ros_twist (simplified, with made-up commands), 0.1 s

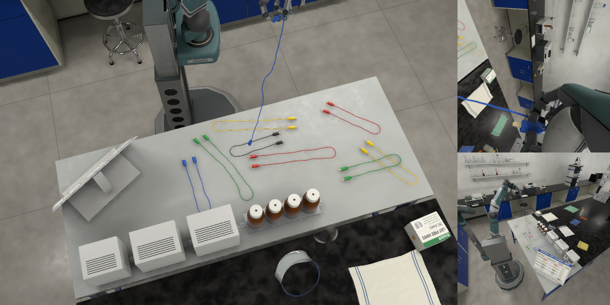R 317 -422 801, -13 -81 -58, 99 -12 -7, 2, tips 17 34 106, 24 56 108, 7 46 62. Base. Camera 134 -1345 1943, 1 41 -91, 100 -8 -3

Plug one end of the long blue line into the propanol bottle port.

twist: {linear: {x: -0.003, y: 0.001, z: -0.001}, angular: {x: 0.00, y: 0.00, z: 0.00}}
gripper: {position: 0.000}
thumb: {thumb_x: 0.000, thumb_y: 0.000, thumb_z: 0.000}
index: {index_x: 0.000, index_y: 0.000, index_z: 0.000}
middle: {middle_x: 0.000, middle_y: 0.000, middle_z: 0.000}
cmd_vel: {linear: {x: 0.000, y: 0.000}, angular: {z: 0.00}}
